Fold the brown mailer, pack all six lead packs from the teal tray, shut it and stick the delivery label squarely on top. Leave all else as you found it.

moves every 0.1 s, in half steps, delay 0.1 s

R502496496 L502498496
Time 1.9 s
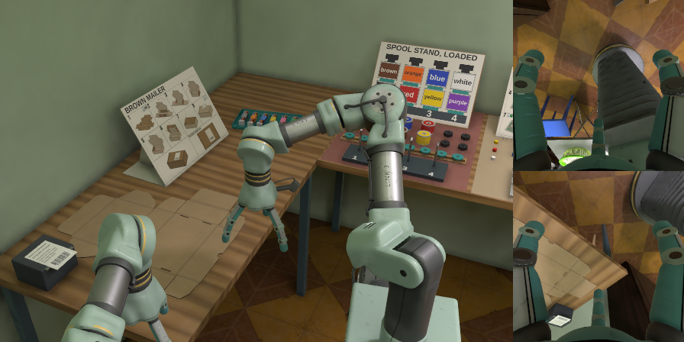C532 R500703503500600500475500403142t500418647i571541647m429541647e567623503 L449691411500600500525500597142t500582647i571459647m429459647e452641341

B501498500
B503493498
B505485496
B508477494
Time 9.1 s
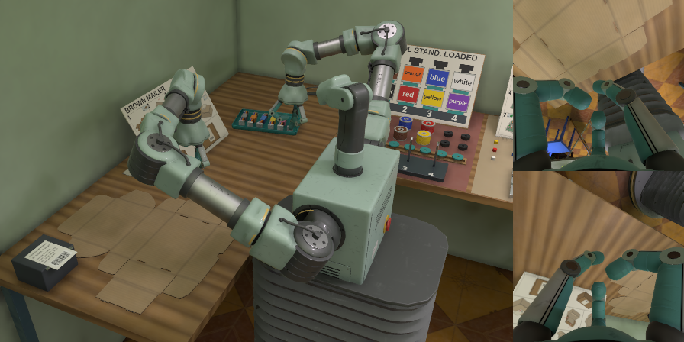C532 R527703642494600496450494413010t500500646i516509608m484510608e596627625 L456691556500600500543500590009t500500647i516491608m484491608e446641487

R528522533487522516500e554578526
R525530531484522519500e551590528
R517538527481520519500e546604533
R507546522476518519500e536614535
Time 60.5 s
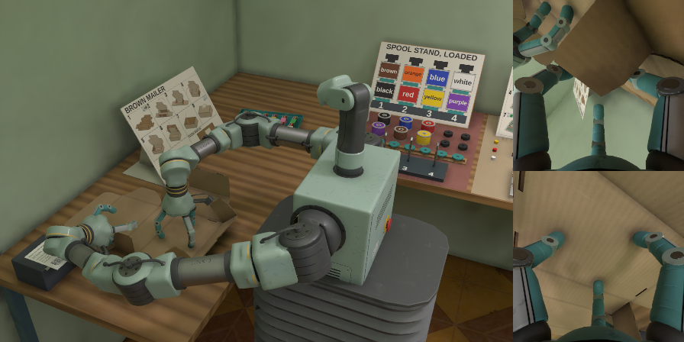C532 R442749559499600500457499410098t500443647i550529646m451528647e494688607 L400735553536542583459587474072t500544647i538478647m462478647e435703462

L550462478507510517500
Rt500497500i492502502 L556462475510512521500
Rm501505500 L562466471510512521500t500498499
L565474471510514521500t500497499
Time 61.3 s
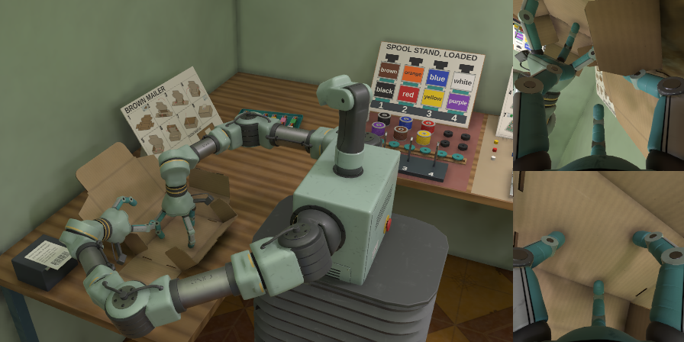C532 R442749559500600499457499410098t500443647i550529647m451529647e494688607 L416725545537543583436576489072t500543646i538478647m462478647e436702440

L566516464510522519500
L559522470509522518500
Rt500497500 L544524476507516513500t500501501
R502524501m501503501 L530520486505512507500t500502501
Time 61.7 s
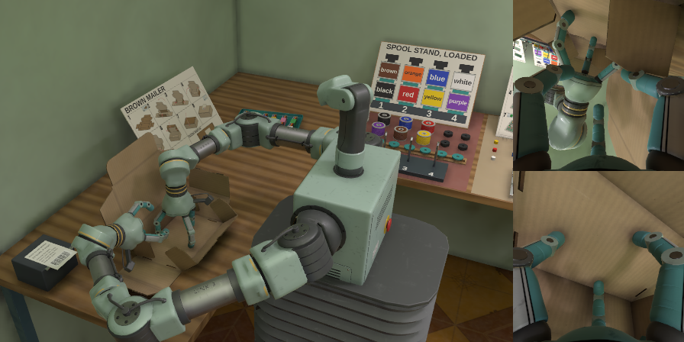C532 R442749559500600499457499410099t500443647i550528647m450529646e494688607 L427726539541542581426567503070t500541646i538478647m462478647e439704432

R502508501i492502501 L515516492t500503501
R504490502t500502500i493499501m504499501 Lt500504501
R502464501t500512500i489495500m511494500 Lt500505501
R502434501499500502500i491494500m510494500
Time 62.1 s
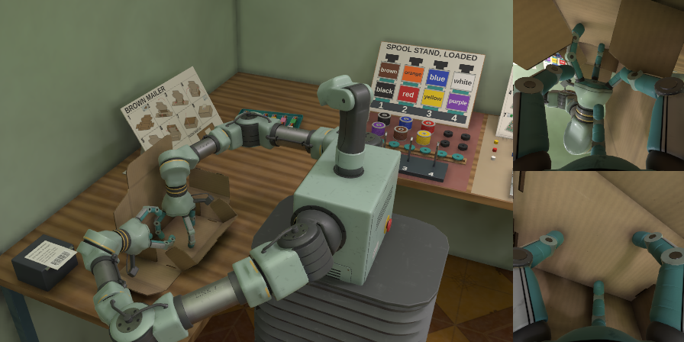C532 R442749559500600499457499410099t500442647i548529647m450530647e494688607 L431728537543542580423564508069t500540646i538478647m462478647e440706429

R507402499486500509500t500509500i497496500m508494500 L504506500498500499500t500508500
R515388501472500515500i497497500 L504506500t500509500
R529396504460500520500t500506499i491494498m509494499 L504506502t500510500
R547412504455500522500t500519496i474485492m524486493
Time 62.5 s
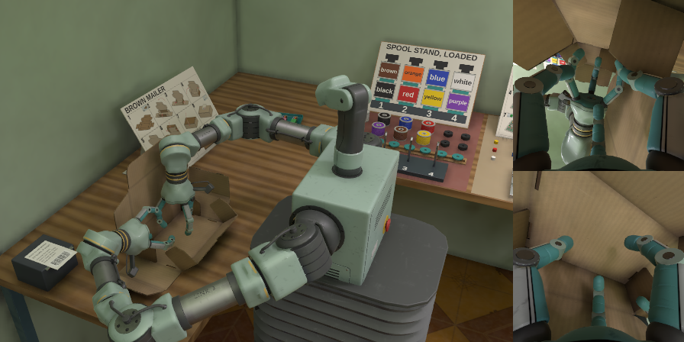C532 R442737559496600494457493410075t500455647i540523647m461523647e497682610 L431728537543542580423563508070t500541646i538478647m462478647e440705429

R574436505450500523500t500499500i501501500m499501500 Lt500509501
R597450505443500527500t500494501i509505502
R617460509435500529500 Lt500509501
R627466512434500531500
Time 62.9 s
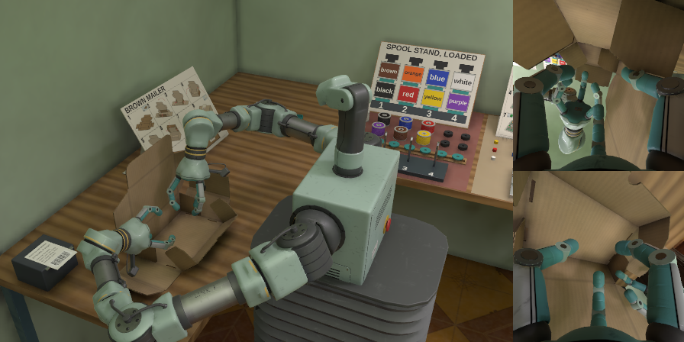C532 R452724558483593467460463416062t500459646i532519646m468519646e511688625 L431728537543543579423563508071t500543646i538478647m462478647e440705429

R621476511441500528500t500499500 Lt500509500
R604486509455500522500
R574504505471500512500
R546520503
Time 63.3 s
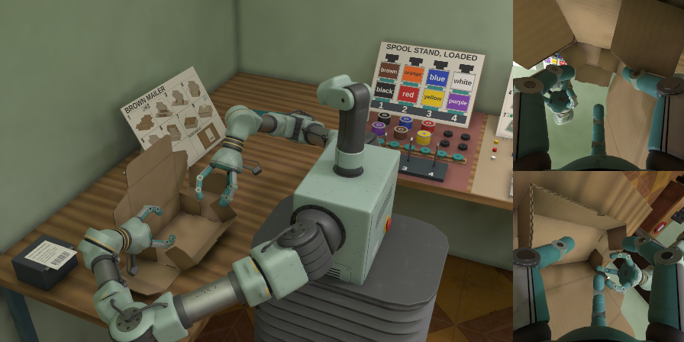C532 R471719560469573439468431434071t500456646i538522647m463522647e537705638 L431728537543543579423563508072t500544646i538478647m462478647e440705429

R516540504 Lt500509501
R500548504
R495540504
hold
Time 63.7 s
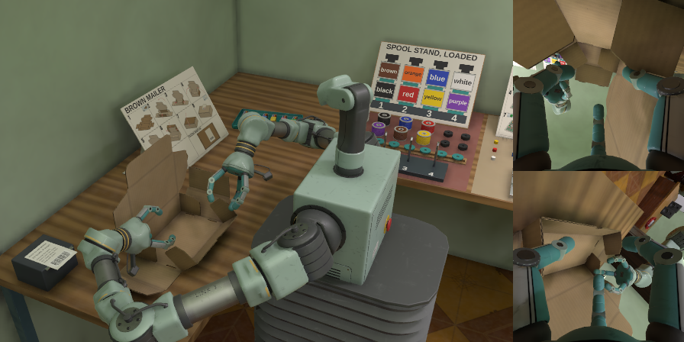C532 R476724560467568434470427439071t500456646i538522647m463522647e546711639 L431728537543543579423563508072t500544647i538478647m462478647e440705429

hold
hold
hold
R489500503 Lt500509500
R479502510
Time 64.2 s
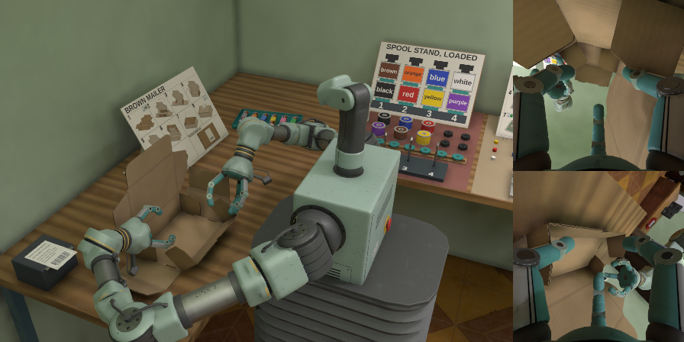C532 R476727561467568434470427439071t500456646i538522647m463522647e547712639 L431728537543543579423563508072t500544647i538478647m462478647e440705429

R466502514
R459500517
R456500520
R452502523t500496501
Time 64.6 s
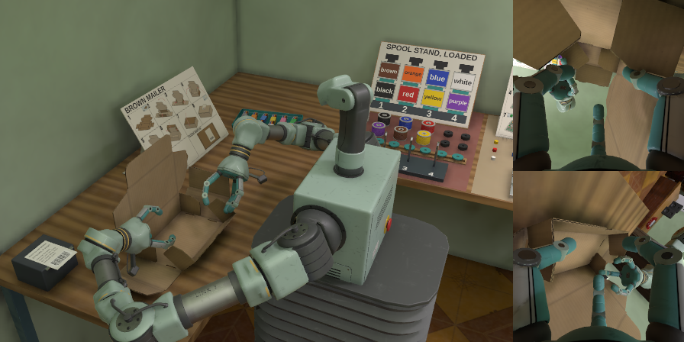C532 R472727562468568434470427439069t500459646i538522647m463522647e545712638 L431727537543543579423563508072t500544647i538478647m462478647e440705429

R453504521t500494501
R456508520t500493501
R459512519t500492501 L499514497502508501500
R462514516t500492501 L501516494506514505500
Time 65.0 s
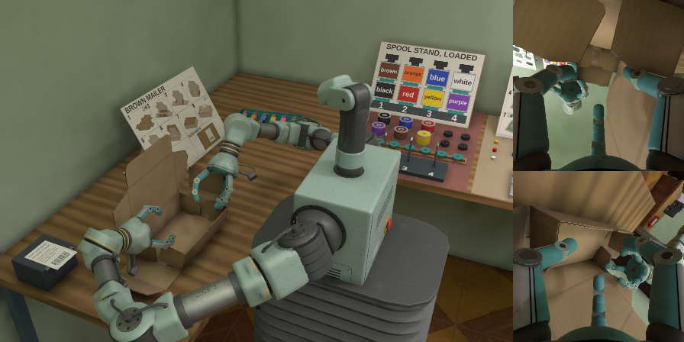C532 R464726566468569435470427438069t500460646i538522647m463522647e540710637 L431727537543543579423563508072t500544646i538478647m462478647e440705429

R471514512t500492501 L502518492509522509500
R483512507t500492501 L502520492510524512500
L502522492510524512500
L502522492508522511500
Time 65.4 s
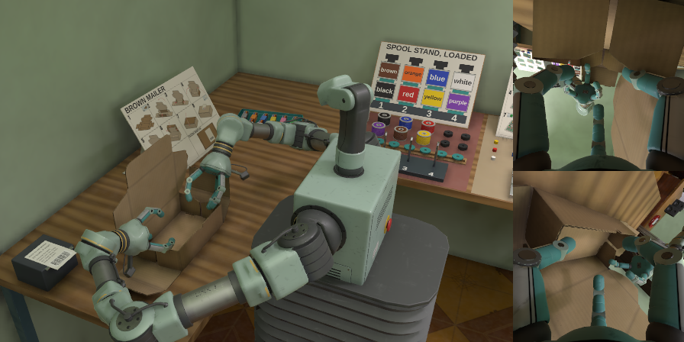C532 R459727568468569435470427438071t500457647i538522647m463522647e537710636 L432728536548542577420558518072t500544646i538478647m462478647e440706430

R497510501t500492500 L502520496505516507500
R497508501 L502518501
R497496501
R499480502t500499496i497498495m503498495
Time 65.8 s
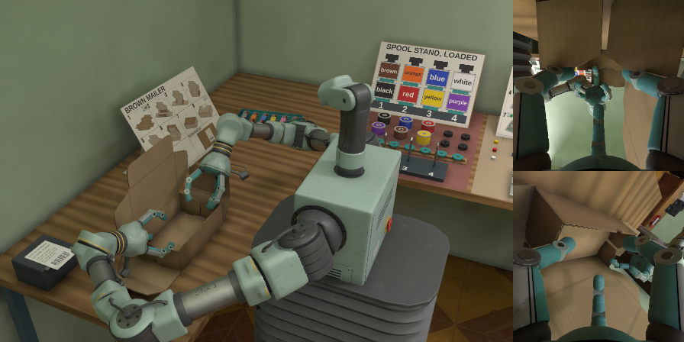C532 R459727568468569435470428438071t500457646i538522647m463522647e537710636 L432729534552543574419551528071t500544646i537478647m462478647e439706432

R502454505t500504494i496498494m504497494
R507430513499498502500t500507494i496498494m503498494 Li502501500
R513420527503494506500t500507494i496498494m503498494 Lt500510501
R517426545507486513500t500509498i492495498m508495498 Li503503500
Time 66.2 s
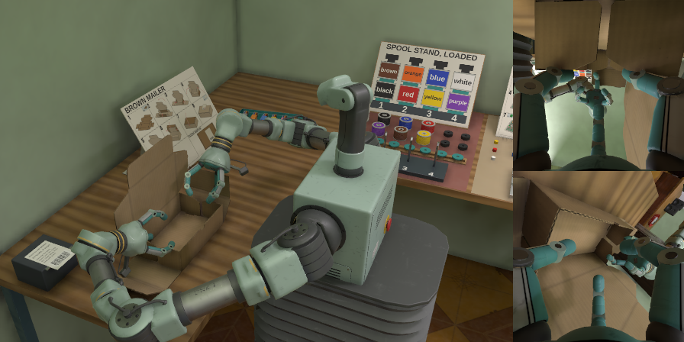C532 R459722569468568435470427439062t500460641i533519641m467519641e537707637 L432729535552543574419551529071t500544646i536476647m462478647e439706432

R524452575515472523500t500500501i499499497m502499497
R531476602522456536500t500502499i498499499m502499499 L499516502i503504500
R536498622529446544500t500508498i489494494m511493494 Li504505499
R538506630531440550500t500498500i502501500m498501500
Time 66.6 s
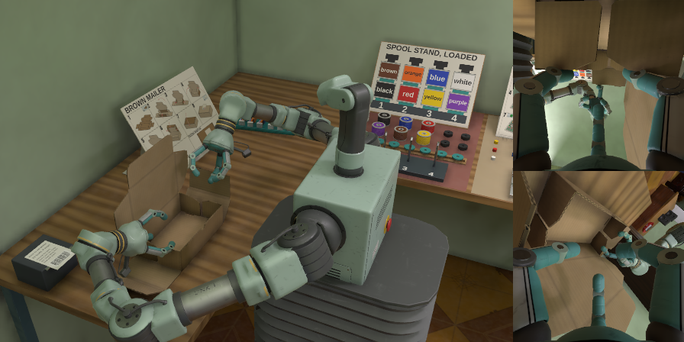C532 R463713580468569435486429431052t500465639i529517637m471517637e541700641 L432729535553543574419551529072t500544647i537476647m462478647e439706432

R535508633532440551500t500496499 Li504505500
R532510629532440551500i507504502 Li504505500
R524520614531444545500t500499499
R519538593528450542500m499501500 Li505505500
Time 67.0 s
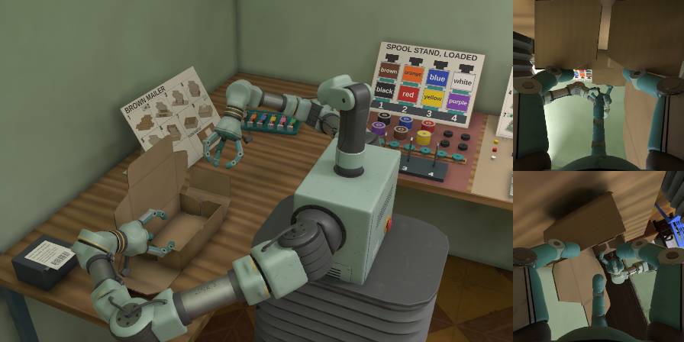C532 R469714601470572437530445422053t500465637i530517637m470517637e552695645 L432729535553543574419551528072t500544647i537477646m462478647e439706432

R507568560522460532500
R499596529516472522500 Lt500508500i505505501
R493612501510484512500
R489612483 Li505505501
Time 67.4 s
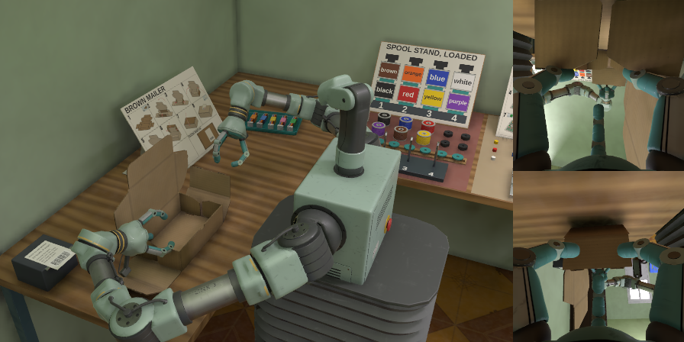C532 R471724614470574439558464427055t500465637i531518637m469518637e556696645 L432729535553543574419551528072t500544647i537478646m462478647e439706432

R482592466 Li506505500
R477570454 Li506505500
R480540460
hold
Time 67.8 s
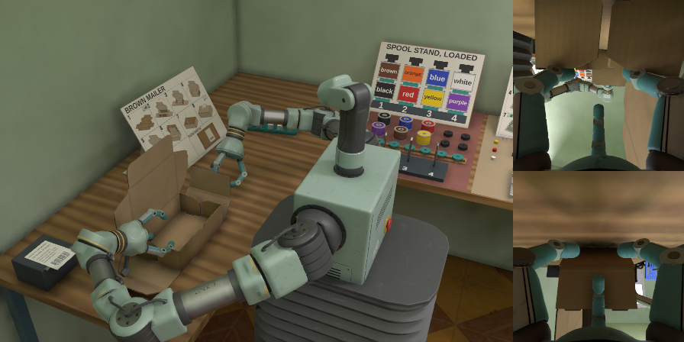C532 R468740610471574440562467429055t500465637i531518637m469518637e555703643 L432729535553543573419551528071t500544647i537478647m462478647e439706433

Li507504500
hold
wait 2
Li508504500
R501496498
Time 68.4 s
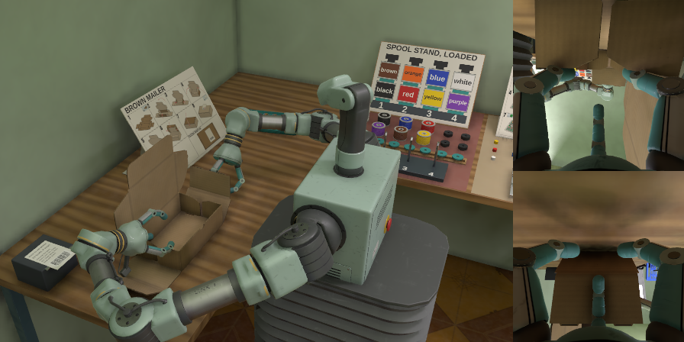C532 R467743607470574440561467428055t500465637i531518637m469518637e554705643 L432729535553543573419551528071t500544647i537479647m462478647e439706433

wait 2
Li508503500
hold
Li509503500
hold
R494490490
R483472473
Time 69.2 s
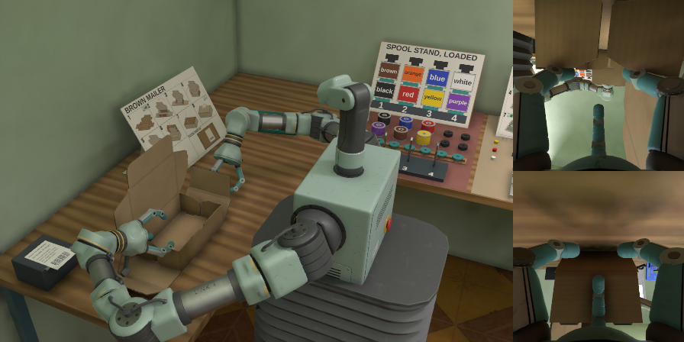C532 R467742607470574440561467428055t500465637i531518637m469518637e554705643 L432729535553543573419551528071t500544647i537478646m462478647e439706433

R473458452
R469454439
R468462432
R466472431
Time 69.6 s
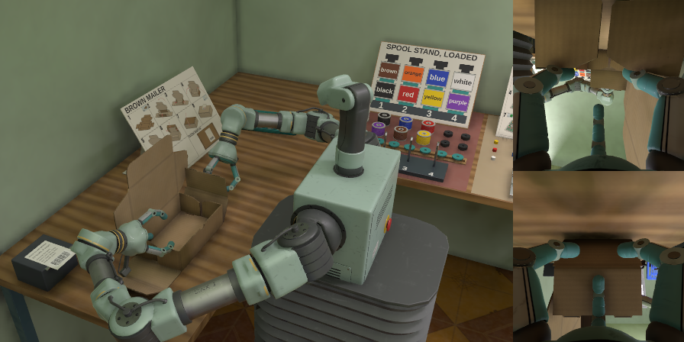C532 R463737600470574440561467428055t500465637i531518637m470518637e550704642 L432729535553543573419551528072t500544647i538478646m462478647e439706433

R465482428 Li509503500
R464490425
R468502432504500500500m499500500
R473514443511500497500
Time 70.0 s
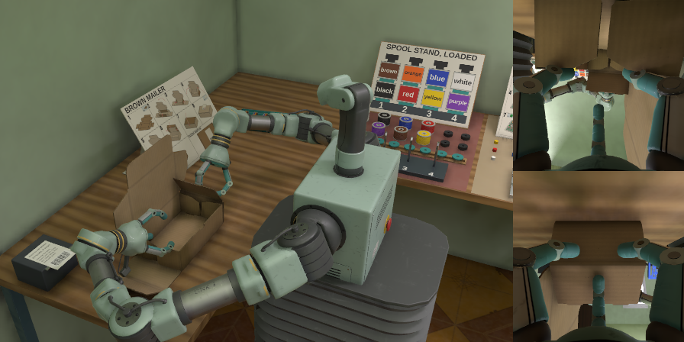C532 R457734589470574440561467428054t500465637i531518637m470517636e543705640 L432729535553543573419551529072t500544647i538478646m462478647e439706433

R482528461514500494500t500502498m499500500
R488540476515500492500t500505498i495497498m504498499
R495546488513500493500t500511495i486492494m512493495
R498548495510500494500t500505498i491496497m508496498 Li509503501
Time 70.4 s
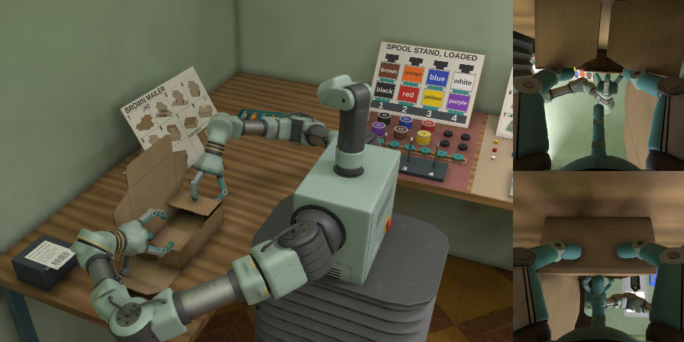C532 R454738583472579446560470426049t500468635i529516636m472517635e536705637 L432729535553543573419551529072t500544647i538478646m462478647e439706433

R500546496t500500501i498500500m503498500
R500538496504500497500 Lt500507500
R499530497t500500501i497500497m505497496
R501520498t500505496i495499496m508495494
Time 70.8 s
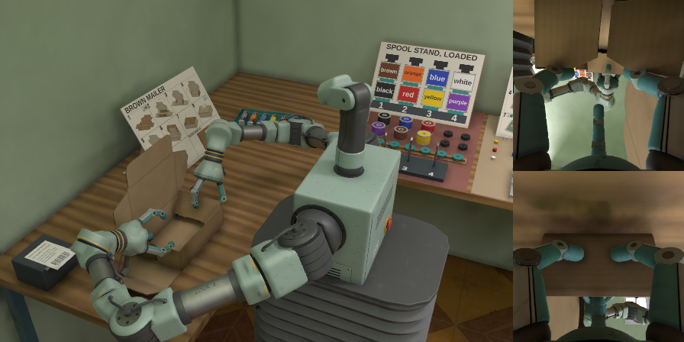C532 R454744583474582449560472425042t500470634i524512633m474515635e535707636 L432729535553543573419551529072t500544646i538478647m462478647e439706433

R501518498t500509496i492497496m510494495 Li509503500
R503516499 Lt500507501
R502518501t500507498i493497498m510493496
R503520499
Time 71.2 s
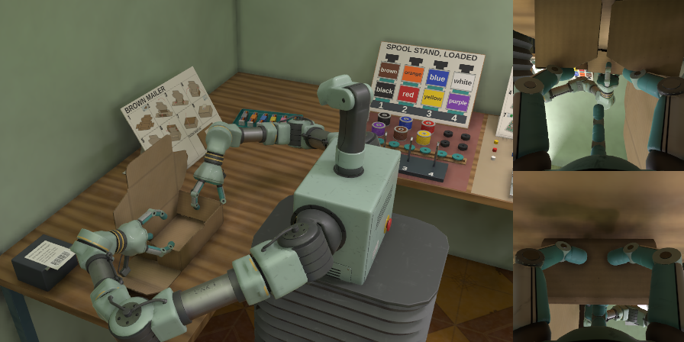C532 R454746583474582449560472425033t500476631i519510630m476515632e535708636 L432729535553543573419551528072t500544647i538478647m462478647e439706433

R502522501t500505498i495498498m512492495
R504524502 Li509503499
R504526502t500504499i496499498m513492494
R504526502t500503500i496499499m514491494 Lt500506500
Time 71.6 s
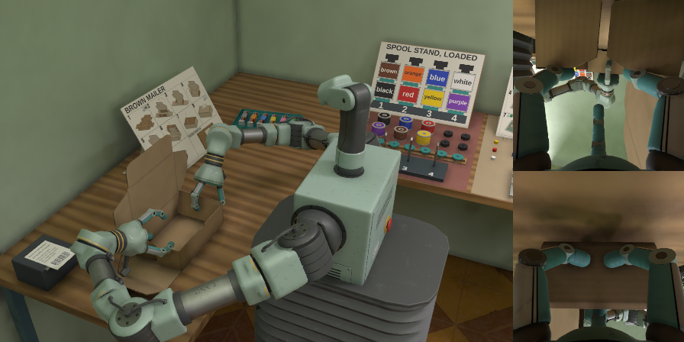C532 R454747583474582449560472425027t500480628i515507627m476514631e535708636 L432729535553543573419551529072t500545647i538478647m462478647e439706433

R505526503t500503501
R505526503t500502501i497500500m515491493
R505524503i497500500m515491493
Rt500501501m515491492
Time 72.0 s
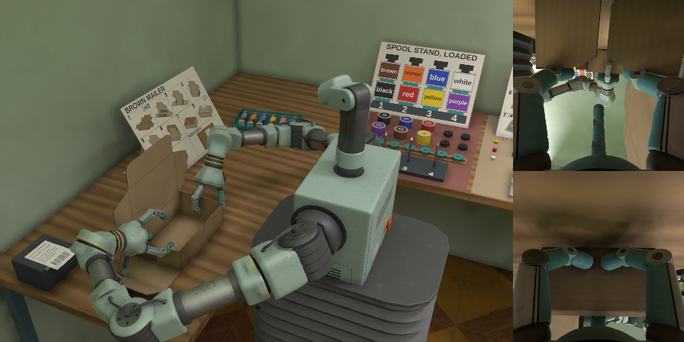C532 R454750583474582449560472425021t500483627i512505625m477513631e536709636 L432729535553543573419551529072t500544647i538478646m462478647e439706433

Rt500504500i495498499m518490491
Rt500505500i494498499m519490491
Rt500506500m519490491 Li508503501
R504512502t500506499i494498498m518489490
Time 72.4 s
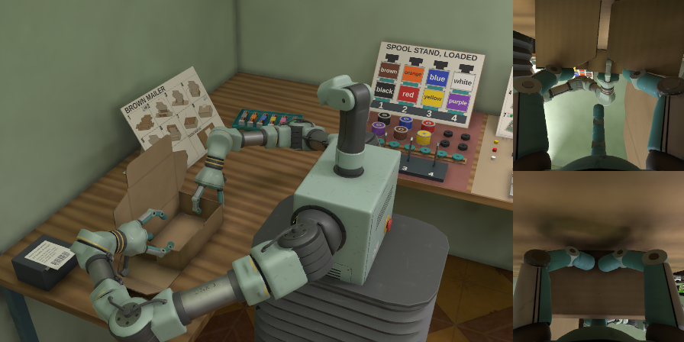C532 R454750584474582449560472425014t500486627i509503625m481511630e536710636 L432729535553543573419551529072t500544647i538478646m462478647e439706433

Rt500507499i493498498m519489489
Rt500507498i493498497m519488488
Rt500507498i493498497m520488487 L502516501
Rt500507498m520487486 L503506504
Rt500508497i492497496m521487485 L505494507t500506500
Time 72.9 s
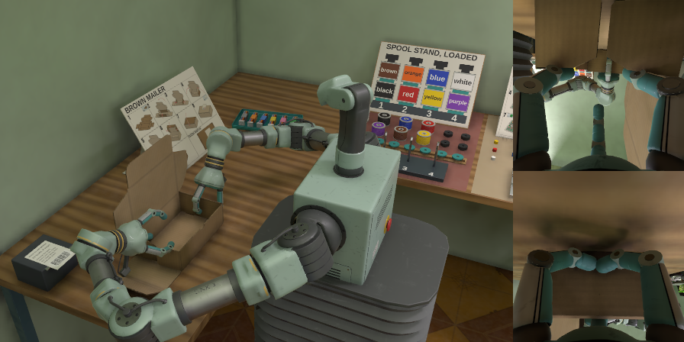C532 R454750584474582449560472425009t500489627i506502624m483511631e536710636 L432729535553543573419551529072t500544647i538478647m462478647e439706433

L507482513
Ri491496494m522486483 L507470513
L507448513t500495500i494502499m506503499
Rt500509496i490495494m523485482 L508430511t500484498i478507496m517509496
